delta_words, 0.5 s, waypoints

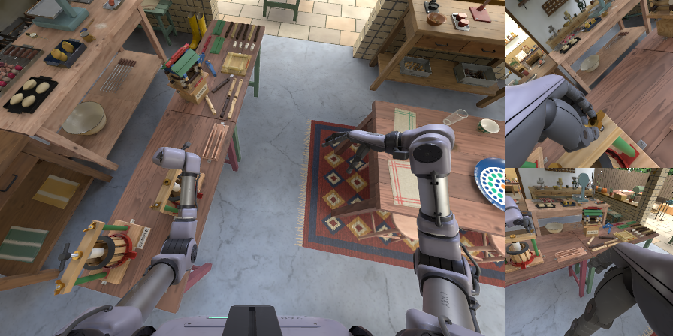R 292 523 245, -42 87 -25, -51 0 86, 96, tips 15 -12 123, 26 105 124, 5 106 125, -16 106 122, -40 102 103. L -373 727 322, -3 100 7, 88 6 -47, 9, tips 15 -35 123, 22 -62 125, 5 -55 125, -12 -43 55, -28 -41 50. Base. Head 0 69. Camera 981, 0 93 36, 100 0 0

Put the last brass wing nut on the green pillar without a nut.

R right 0t500500500 L down 11 close 9t503477490i499517494m500510495r500500500l500500500 B500500500
